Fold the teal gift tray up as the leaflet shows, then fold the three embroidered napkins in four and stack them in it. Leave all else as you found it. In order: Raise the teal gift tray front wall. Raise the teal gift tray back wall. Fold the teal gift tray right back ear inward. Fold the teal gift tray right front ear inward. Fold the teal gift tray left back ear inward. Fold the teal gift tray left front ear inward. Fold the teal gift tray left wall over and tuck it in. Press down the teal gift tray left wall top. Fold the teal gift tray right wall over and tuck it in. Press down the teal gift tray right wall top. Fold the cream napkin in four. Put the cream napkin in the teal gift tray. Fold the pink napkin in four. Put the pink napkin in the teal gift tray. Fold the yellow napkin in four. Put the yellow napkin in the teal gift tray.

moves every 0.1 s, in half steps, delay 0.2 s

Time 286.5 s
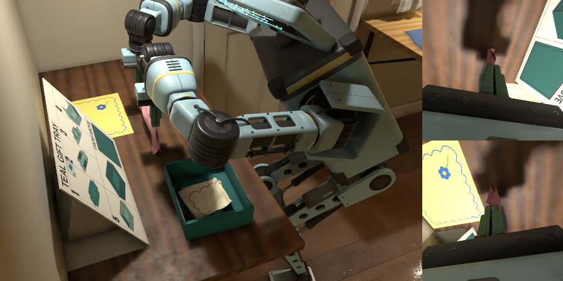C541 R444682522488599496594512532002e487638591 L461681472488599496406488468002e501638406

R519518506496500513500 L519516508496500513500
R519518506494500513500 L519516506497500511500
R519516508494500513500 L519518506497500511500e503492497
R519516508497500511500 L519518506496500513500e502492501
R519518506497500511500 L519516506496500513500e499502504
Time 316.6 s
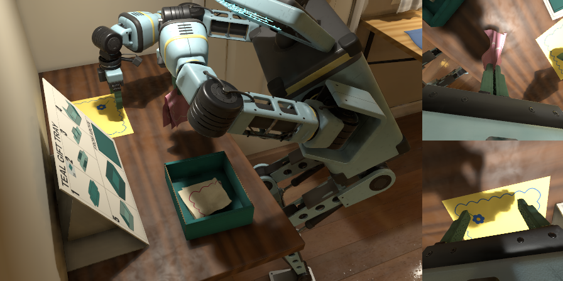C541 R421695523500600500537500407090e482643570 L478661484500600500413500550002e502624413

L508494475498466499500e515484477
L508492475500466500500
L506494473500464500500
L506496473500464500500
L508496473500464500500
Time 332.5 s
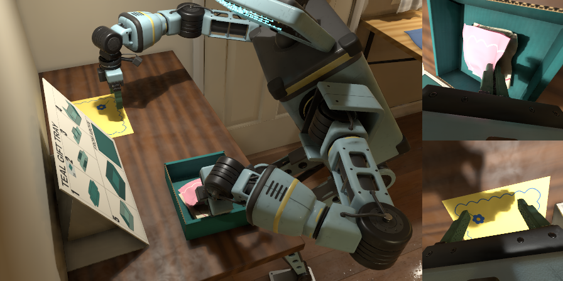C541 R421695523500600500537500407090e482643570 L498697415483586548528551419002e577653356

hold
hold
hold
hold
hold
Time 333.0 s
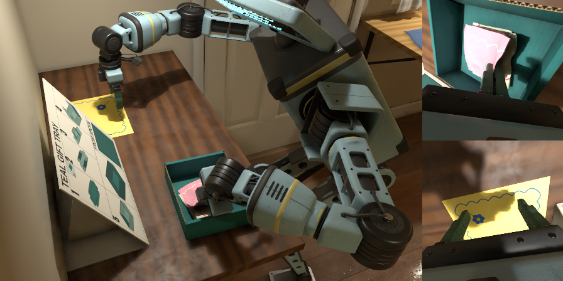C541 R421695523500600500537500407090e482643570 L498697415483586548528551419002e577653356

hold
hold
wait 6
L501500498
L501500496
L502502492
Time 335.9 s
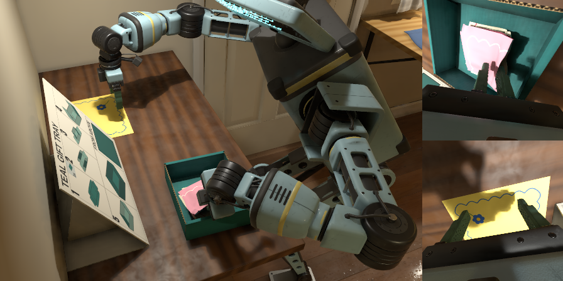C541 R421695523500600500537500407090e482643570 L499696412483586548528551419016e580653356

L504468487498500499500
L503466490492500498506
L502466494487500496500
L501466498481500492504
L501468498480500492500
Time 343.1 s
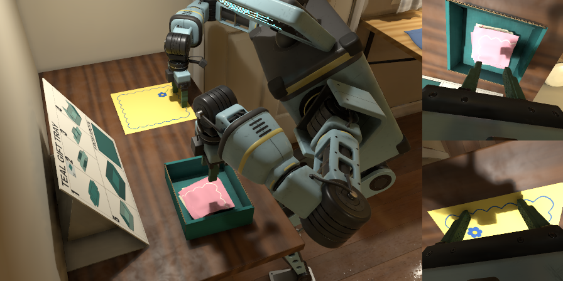C541 R475707544499600499537500407090e500647617 L499673417495599513532514406041e555641359

R528504513
R522504509
R513504506
R510504503
hold
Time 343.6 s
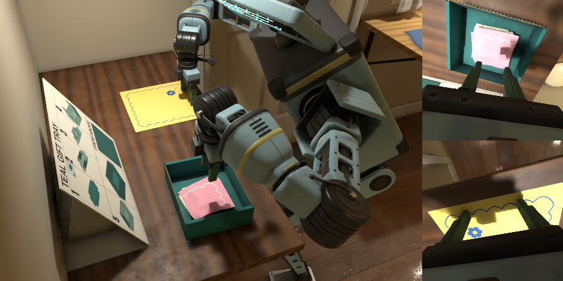C541 R482707547499600500537500407090e503648621 L499673417495599513532514406041e555641359

hold
hold
R499498502 L498500506498502499500
R498490501501498498497 L497500511498506499500
R495476503500494500497 L496500522498510499500
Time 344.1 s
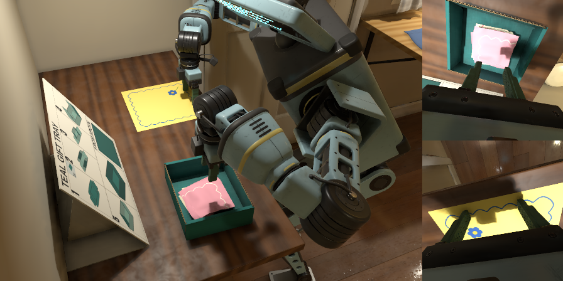C541 R483707547500600500537500407090e503648621 L499673418495599513532514406041e554641359

R493466502500490500500 L493502531496514499500
R489468503500484500500 L489502545496520501500
R484478506500478500496 L484504554496526501503
R483484507500474500500 L482504559494528500500
R481486509500472500497e502490501 L481506561492528500505e437476535
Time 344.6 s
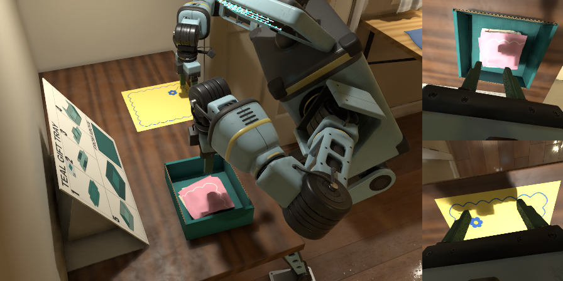C541 R480700548500600500548500412083e504645621 L496673428497599510516510402041e544638363

R478488510500472500500 L483506562494530500500
R478490510500472500500 L483506562494530500500
R478492510500470500500 L481508561494530500500
R476492511500470500495 L481508561494530500503
R475494513500470500500 L481508561494528500500
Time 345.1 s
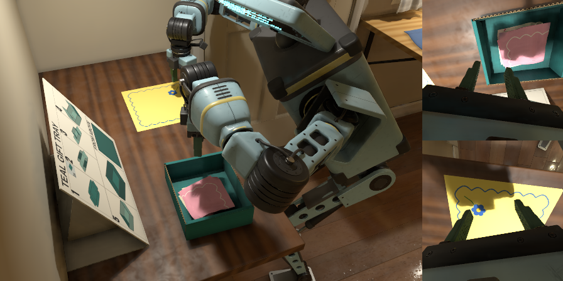C541 R474696550500600500570500429080e504644621 L491675445500600503488503401046e526633375

R478496512500472500500 L481508561496528501500e450488554
R478498512499472502500 L481510563498530499500e455490553
R476498511499470502495 L479510563500530500503
R476498511500470500500 L478510565502530501500
R478498510502472501500 L478512565502530501500
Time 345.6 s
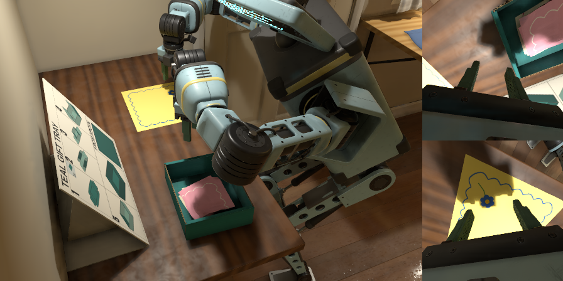C541 R468695554500600499587500452070e504644621 L486678462500600500461500408052e512631390

R479500508502472501500 L478514565500530500500
R476500510500470500497 L479514563500530500503
R478502510500470500500e499498498 L477516562500530500500e472502556
R479502508500472500500e500496500 L477516562502530501500
R479502508499472502500e495498494 L479516563501530502500
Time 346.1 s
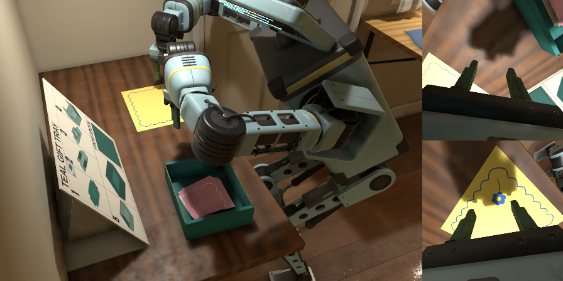C541 R462695557500600500598500478067e503645620 L480681480501600500436500423055e502633406

R479502508499470502496 L480520561499530502504
R478502510500470500500 L480522559500530500500
R476502510500472500500 L481520557500530500500
R479506508500472500500 L483524556500530500500
R479506508500470500497 L484528554502526501500
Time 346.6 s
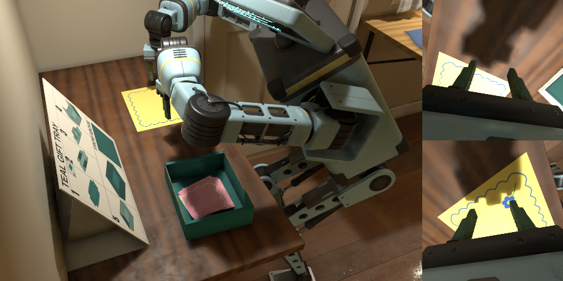C541 R455696559500600500600500506063e502645619 L474687496500600500417500445059e496636423

R479506508500472500500 L486536548502520501500e492514548
R481508509500474500500 L487540542499514502500
R483514507499478502500 L490538534499510502500
R488520507500482500500 L492532527502508501500
R491512503502488501500 L495520517
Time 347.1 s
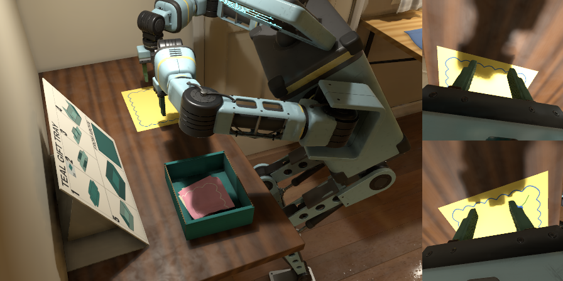C541 R450698561500600499595500531060e501646618 L470696509500600499408500461059e493641436

R496506501502494501500 L497514510500502500500
hold
R499502502
hold
R500500500
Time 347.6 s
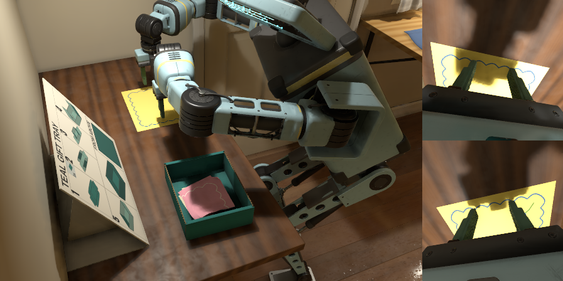C541 R449700562500600500593500537060e501647618 L469700511500600500407500463059e493644438

L500500500
R500508500 L500508500
R500516500 L500516500
R500522500 L500522500
R500524500 L501524502
R500524500 L502522501
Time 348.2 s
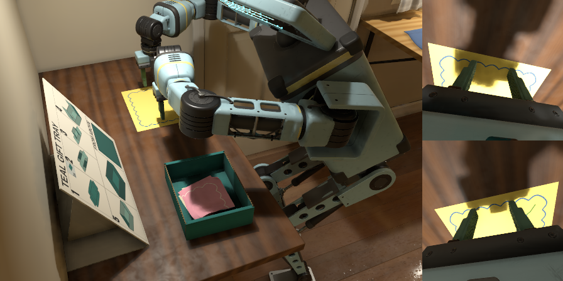C541 R449703562500600500593500537060e501648618 L469702511500600500407500463059e493645438

R500520500 L500518500
L500512500
R500504500 L500504500
hold
hold
R500504500500500500497 L500504500500502500497
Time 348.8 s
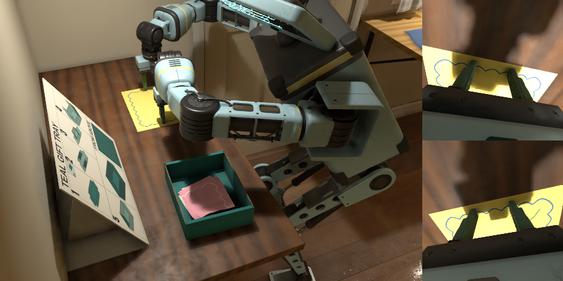C541 R449707562500600500593500536060e501650618 L469706511500600500407500463059e493648438

hold
hold
hold
R500504500500500500496 L500504500500498500497
hold
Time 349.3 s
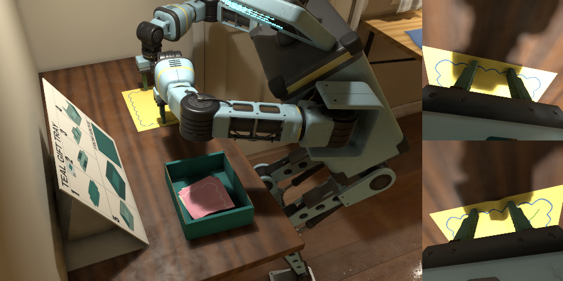C541 R449707562500600500593500536057e501650618 L469706512500600500407500464056e493648438

hold
hold
R500504500500500500497 L498504499500500500497
hold
hold
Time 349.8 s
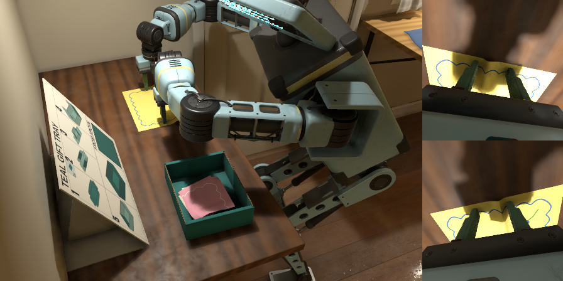C541 R449707562500600500593500537050e501650618 L469706512500600501407500463050e493648438

hold
R498504499500500500497 L501504498498500499497
hold
R500504500
hold
R500504500500500500497 L500504500500500500497
hold
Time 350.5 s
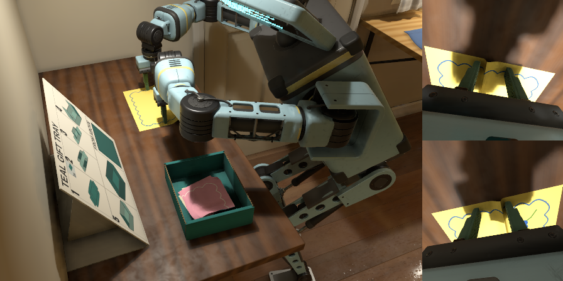C541 R449707562500600500593500537047e501650618 L469706511500600500407500463047e493648438

hold
hold
R500504500500500500497 L498504499500500500497
hold
hold
hold
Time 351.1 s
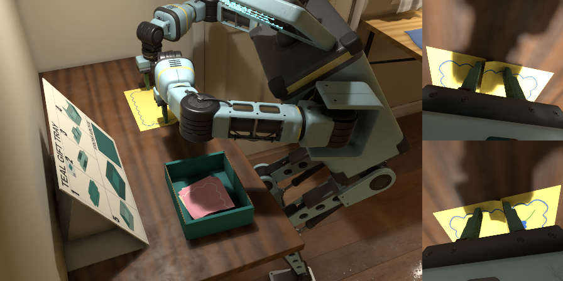C541 R449707562500600500593500537041e501650618 L469706511500600500407500463041e493648438

R498504499500500500497 L500504500500500500497
hold
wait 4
R499504502500500500497 L498504499498500499496
R499504502500500500497
hold
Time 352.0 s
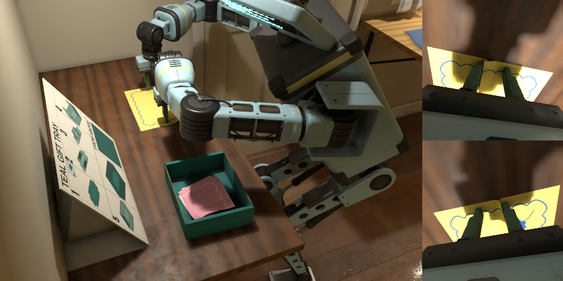C541 R449707562500600500593500537038e501650618 L469706512500600500407500463038e493648438

hold
R498504499500500500496 L500504500500500500497
hold
R500504500
hold
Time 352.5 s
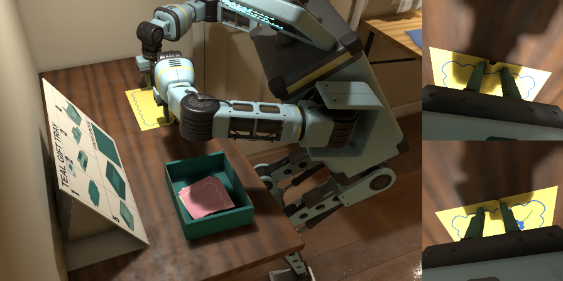C541 R449707562500600500593500537031e501650618 L469706512500600500407500463032e493648438

R500504500500500500496 L500504500500500500496
hold
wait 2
R500504500500500500497 L499504498500500500496
hold
hold
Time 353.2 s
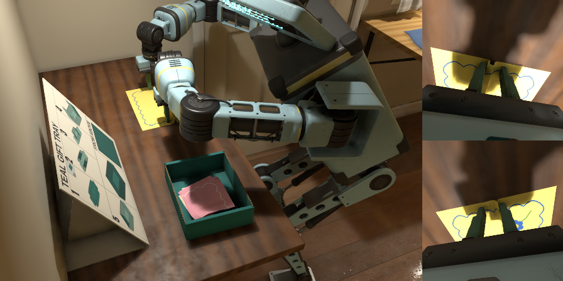C541 R449707562500600500593500537025e501650618 L469706512500600500407500463024e493648438

hold
R498504499500500500496 L500504500498500499497
hold
hold
hold
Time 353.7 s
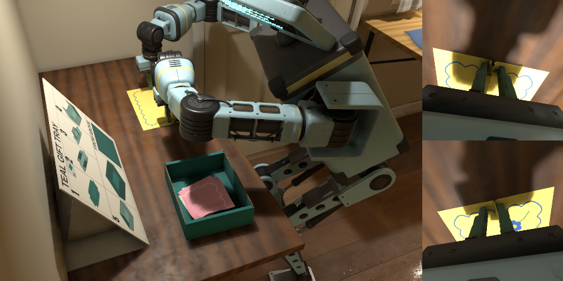C541 R449707562500600500593500537021e501650618 L469706511500600500407500463021e493648438

R499504502500500500497 L498504499500500500496
hold
hold
hold
R500504500500500500496 L500504500500500500497
hold
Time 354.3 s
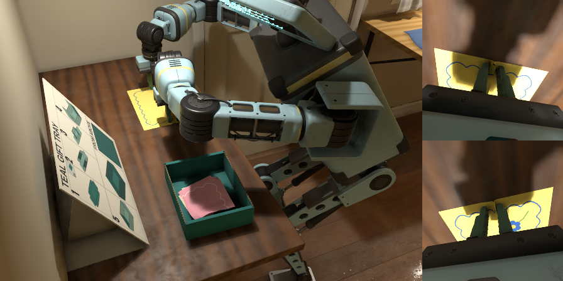C541 R449707562500600500593500537018e501650618 L469706511500600500407500463017e493648438

hold
hold
R498504499500500500496 L500504500500500500496
hold
hold
hold
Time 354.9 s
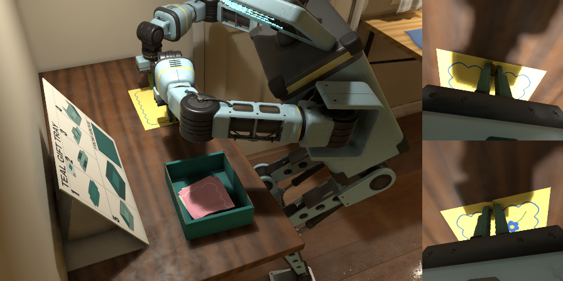C541 R449707562500600500593500537010e501650618 L469706512500600500407500463010e493648438

R499504502500500500497 L498504499500500500497
hold
R500504500500500500505 L499504498498500499505
hold
R500504500500500500495 L500504500500500500495
hold
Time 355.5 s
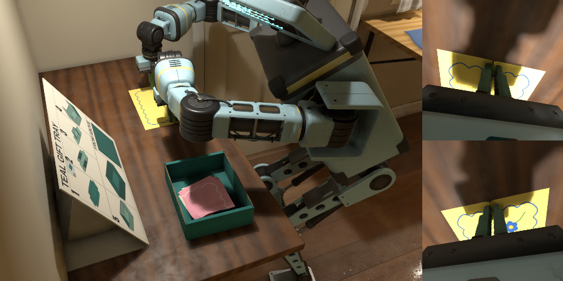C541 R449707562500600500593500537006e501650618 L469706511500600500407500463008e493648438

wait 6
R499502502 L500500500
R499498502 L500496500
R498490499 L500488500
R498480499 L500480500
R500472500 L500472500500498500500e501480498
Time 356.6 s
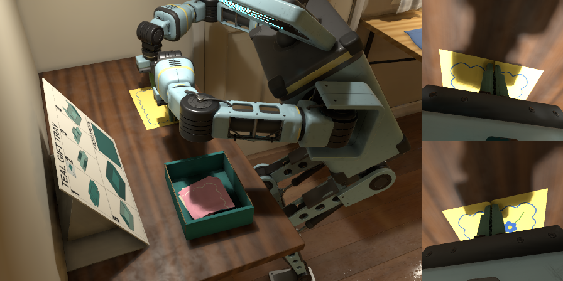C541 R449706562500600500593500537002e501650618 L469705512500600500407500463002e493647438

R502468501500498500500e500484500 L498466499e501474502
R501464498e497476495 L499464498
R497462495500500500500 L497462495
R498466491 L497464489
R496462486 L496462484
